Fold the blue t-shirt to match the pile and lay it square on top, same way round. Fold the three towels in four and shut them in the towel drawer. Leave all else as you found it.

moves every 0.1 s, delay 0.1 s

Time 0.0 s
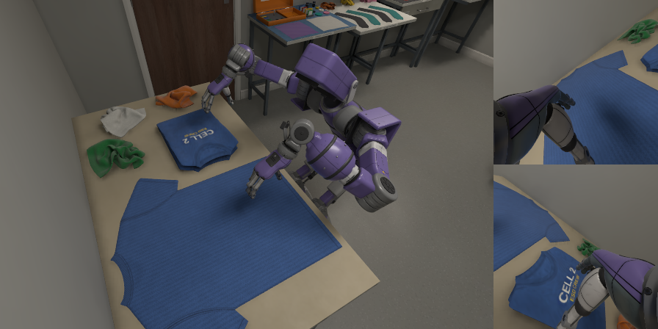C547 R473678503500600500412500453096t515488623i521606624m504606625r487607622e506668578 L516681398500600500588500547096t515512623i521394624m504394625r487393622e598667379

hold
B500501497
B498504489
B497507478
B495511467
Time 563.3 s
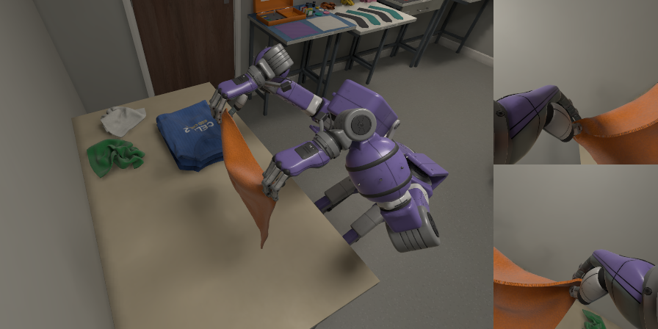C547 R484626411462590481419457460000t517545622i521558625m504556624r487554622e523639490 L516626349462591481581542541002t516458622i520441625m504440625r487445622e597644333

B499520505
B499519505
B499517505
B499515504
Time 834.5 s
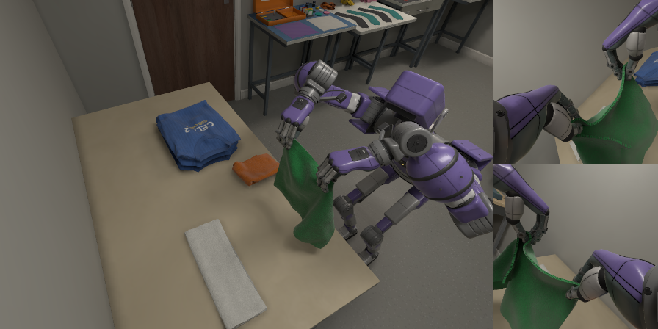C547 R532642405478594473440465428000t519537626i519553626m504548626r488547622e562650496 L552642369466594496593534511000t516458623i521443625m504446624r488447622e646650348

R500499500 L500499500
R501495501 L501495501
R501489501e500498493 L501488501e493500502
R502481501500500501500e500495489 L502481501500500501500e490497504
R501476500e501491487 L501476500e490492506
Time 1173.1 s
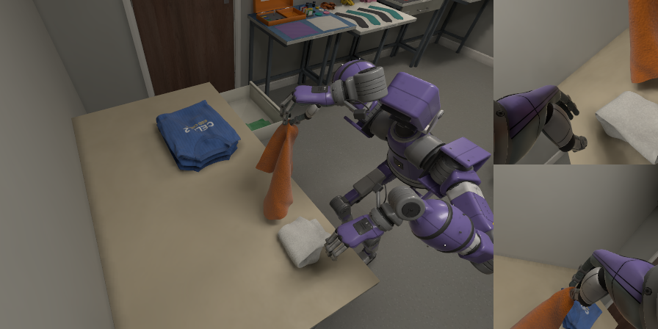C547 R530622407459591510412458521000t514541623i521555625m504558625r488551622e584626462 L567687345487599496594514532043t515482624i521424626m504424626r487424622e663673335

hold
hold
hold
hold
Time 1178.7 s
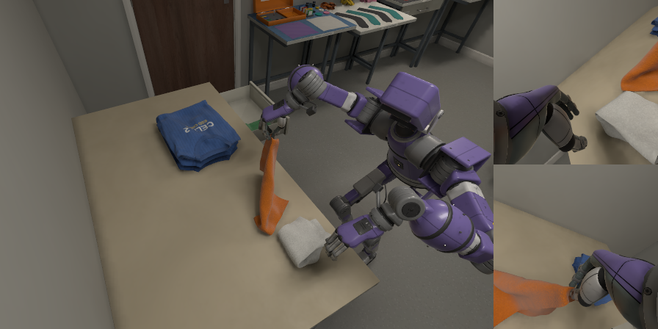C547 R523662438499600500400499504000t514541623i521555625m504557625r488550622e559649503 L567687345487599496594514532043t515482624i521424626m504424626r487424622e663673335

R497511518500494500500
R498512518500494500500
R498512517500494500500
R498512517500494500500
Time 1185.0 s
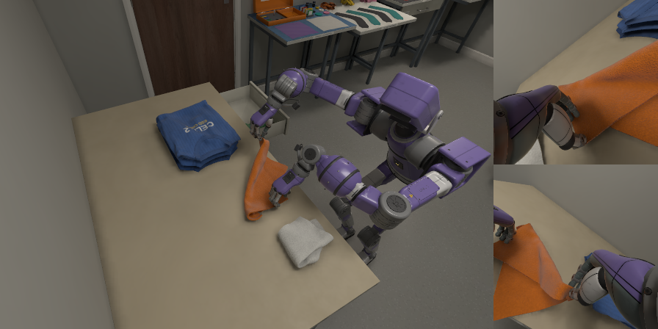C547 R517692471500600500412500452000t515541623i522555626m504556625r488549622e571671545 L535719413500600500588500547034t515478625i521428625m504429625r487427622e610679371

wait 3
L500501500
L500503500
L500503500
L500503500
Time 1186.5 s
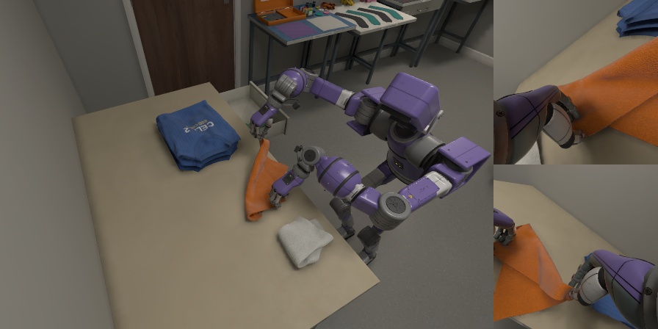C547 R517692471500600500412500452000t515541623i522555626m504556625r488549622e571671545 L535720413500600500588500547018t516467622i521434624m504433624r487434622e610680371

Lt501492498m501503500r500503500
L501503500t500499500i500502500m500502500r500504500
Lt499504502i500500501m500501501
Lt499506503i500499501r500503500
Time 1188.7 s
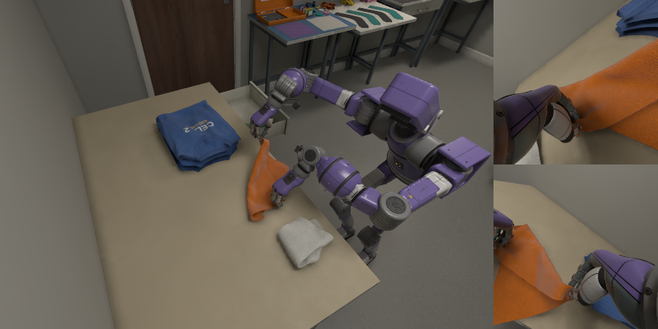C547 R517692471500600500412500452000t515541623i522555626m504556625r488549622e571671545 L535720413500600500588501547001t516456621i520440624m504441624r487441622e610680371

L501503500t501490496
hold
Lm500503499
hold
L501503501i500510497
L502503501
Lr500501500
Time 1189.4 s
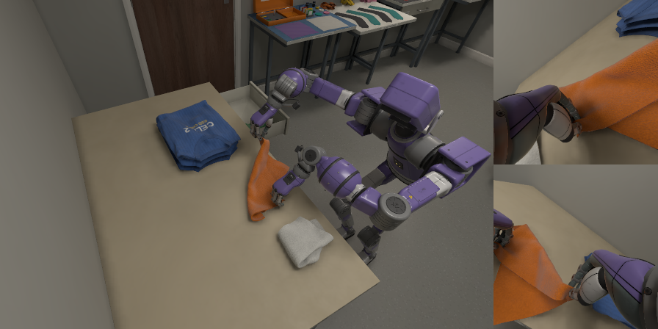C547 R517692471500600500412500452000t515541623i522555626m504556625r488549622e571671545 L535720413500600500588501547001t516456621i521440624m504442623r487443622e610680371

Lt501489495m500503499
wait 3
Lm501503499
hold
hold
Li499510497
hold
hold
L500500500500500500500m500503499
L501499500
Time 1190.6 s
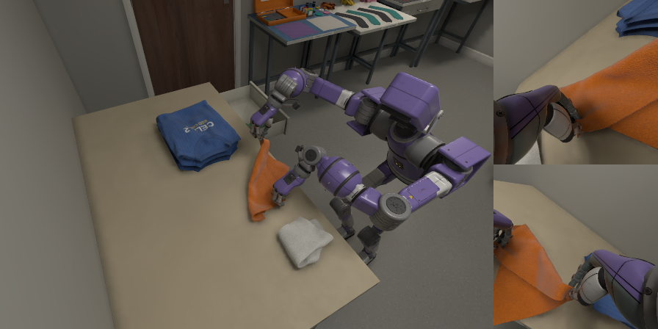C547 R517692471500600500412500452000t515541623i522555626m504556625r488549622e571671545 L535720413499600500588501547000t516457621i521441624m504442624r487444622e610680371

L501497501
L501496501501500499500t501488495i500510497m500503499r500501500
L500494500
L500494500
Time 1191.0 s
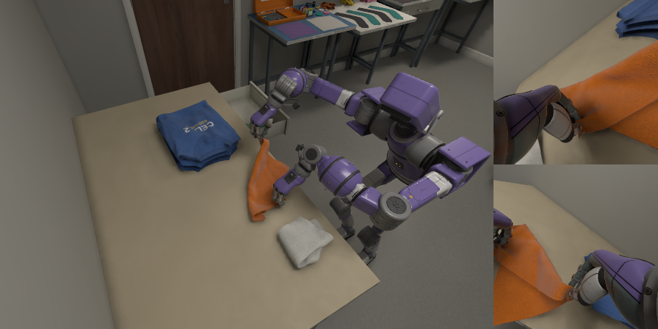C547 R517692471500600500412500452000t515541623i522555626m504556625r488549622e571671545 L536719413500600500588500547000t516457621i521441625m504443624r487444622e610680371

L500494500t501487495i499510497m500504499
L500494500
L500494500i499511496
Lt501486494r500501500
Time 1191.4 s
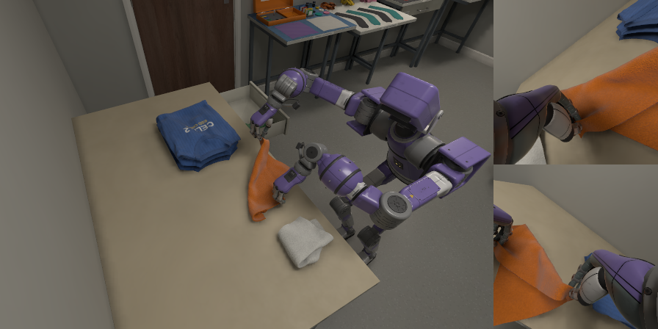C547 R517692471500600500412500452000t515541623i522555626m504556625r488549622e571671545 L536716413500600500588500547000t516457622i521441625m504443624r487445622e610679371

hold
hold
R500498500 L501496499
R501496500 L502493498
R501494499 L504488496
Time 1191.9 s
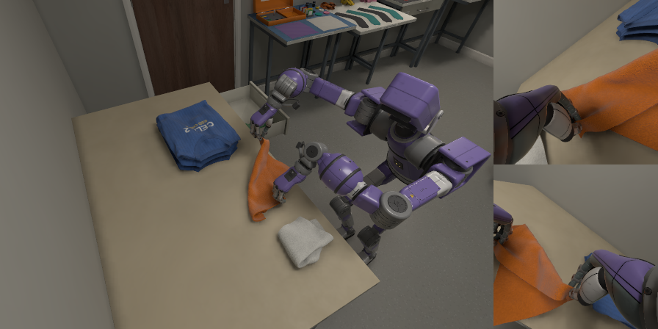C547 R517692471500600500412500452000t515541623i522555626m504556625r488549622e571671545 L536715413500600500588500547000t516457622i521441625m504443624r487446622e610678371

R501492499 L505485495
R501489498501500499500 L507480493500500499500
R502487497 L508477492
R503487496 L509476492
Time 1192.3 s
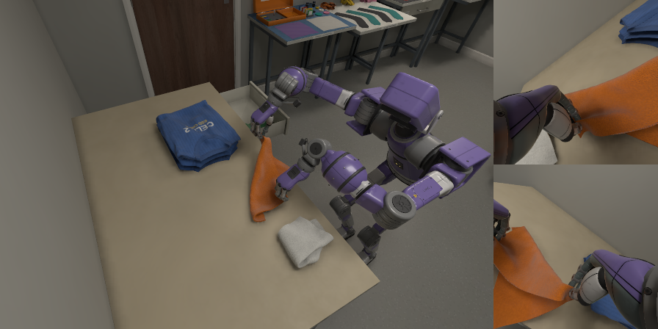C547 R518688470500600500412500452000t515541623i522555626m504556625r488549622e570670544 L538709411501600500588499547000t516457622i521441625m504443624r487446622e611675369

R503486495 L509476491500500499500e506485493
R503486495500500499500 L509476491e507483493
R504486494 L510476490e507485493
R504487494501500499500 L510477489500500499500
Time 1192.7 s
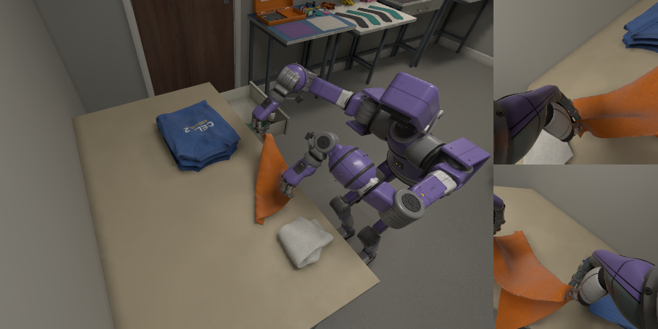C547 R519683468501600501412501452000t515541623i522555626m504556625r488549622e568668541 L542699408501600501588499547000t516457622i521441625m504444624r487446622e614670366

R504487493 L510478489
R504486492 L510477488
R505487493500500499500 L511478489501500499500
R505486492 L511478488
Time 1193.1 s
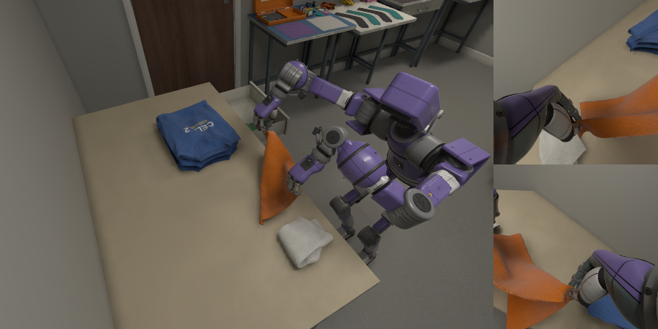C547 R521677466502600501412503452000t515541623i522555625m504556625r488549622e566665537 L546690403502600501588498547000t516457622i521441625m504444624r487446622e617665363

R505487492501500499500 L511478488
R506487491 L512479487500500499500e511483492
R506487491 L512479487500500498500e515478492
R507486490500500499500 L512479487e515481492
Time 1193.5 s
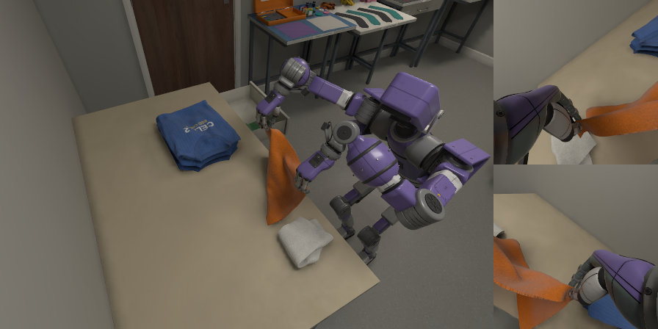C547 R523672462504600502412504452000t515541623i522555625m504556625r488549622e564662533 L551681398503600501588497547000t516457622i521441625m504444624r487446622e621660360

R507486488 L513479486
R508487487501500499500 L513481485501500499500
R508487486501500499500 L513481485501500499500
R509487486e498487487 L513481485
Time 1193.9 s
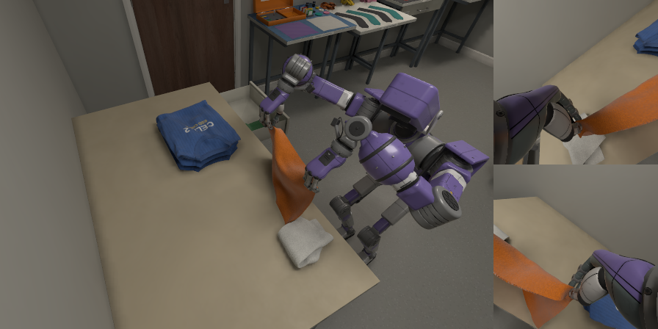C547 R526666458505600503412505452000t515540623i522555625m504556625r488549622e563659528 L556672393505600502588495547000t516457622i521441625m504444624r487446622e626654357

R509487486500500499500 L513481485500500499500
R510488485501500499500 L513482484501500498500
R510489484 L513483484
R510488482 L514482484
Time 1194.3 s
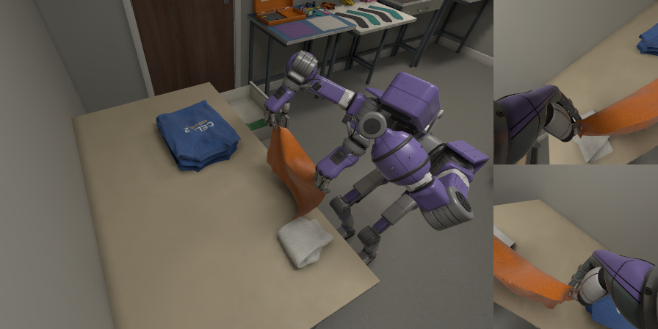C547 R530661452506600503412507453000t515540623i522555625m504556625r488549622e562654522 L561665386506600503588493547000t516457622i521441625m504444624r487446622e631651354

R511487482500500499500 L515483484500500499500
R512488483 L514484483
R512488482501500499500 L514484483500500499500
R512488481501500499500 L515485483
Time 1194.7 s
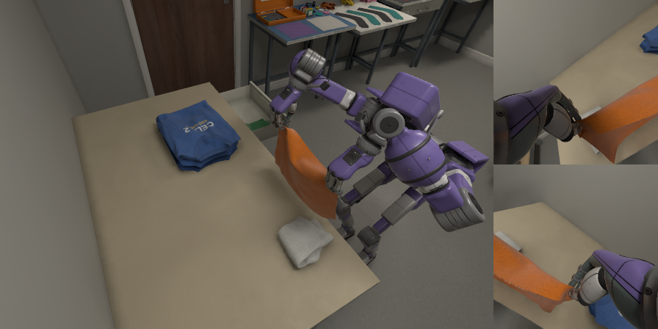C547 R534656445507600504412508453000t515540623i522555625m504556625r488549622e561650515 L567658379507600504588492547000t516457622i521441625m504444624r487446622e636649352

R512488480 L514485483501500499500
R511490483500500499500e503488485 L513487484
R509492486 L511489486
R507494489 L508492490500500499500
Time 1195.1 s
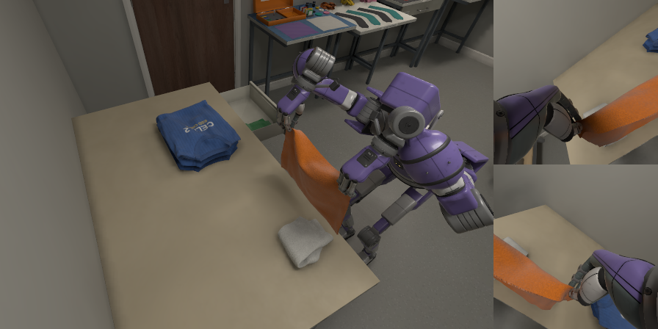C547 R539652437509600505412510453000t515540623i522555625m504556625r488549622e561645507 L573652373508600504588491547000t516457622i521441625m504444624r487446622e640648349

R505496492 L506494493
R502497496
hold
hold
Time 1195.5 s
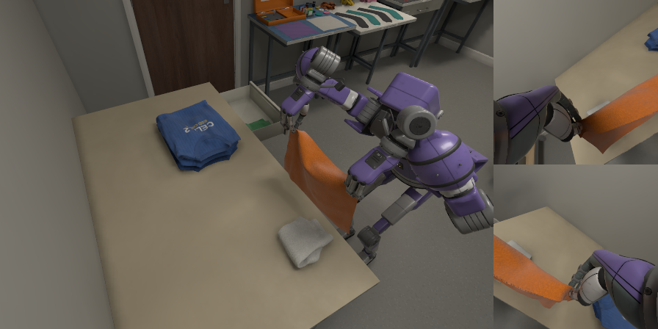C547 R541650434509599505412510453000t515540623i522555625m504556625r488549622e562643504 L576649369509599505588490547000t516457622i521441625m504444624r487446622e642647349

hold
hold
hold
hold
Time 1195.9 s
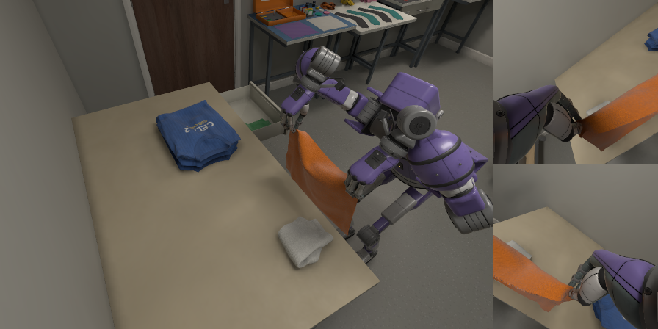C547 R541649434509599505412510453000t515540623i522555625m504556625r488549622e562643504 L575649370509599504588490547000t516457622i521441625m504444624r487446622e642647349

hold
B498497500
B496491500
B492484500
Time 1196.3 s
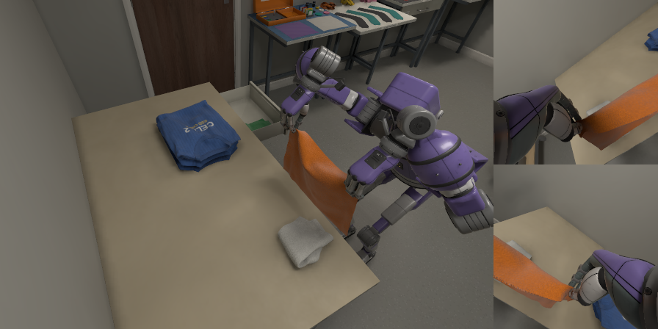C547 R541650434509599505412510453000t515540623i522555625m504556625r488549622e562643504 L575650370509599505588490547000t516457622i521441625m504444624r487446622e642647349

B489478500
B486472500
B485469500
L500500500 B483465500
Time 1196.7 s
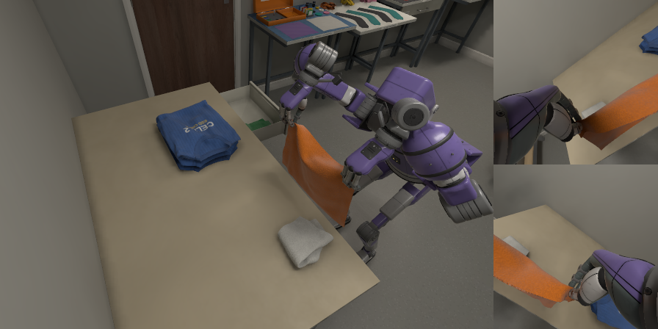C547 R541650441509599505412510453000t515540623i522555625m504556625r488549622e562643514 L575649377509599505588490547000t516457622i521441625m504444624r487446622e641647358

B482464500
B482463500
B482464500
B483466500
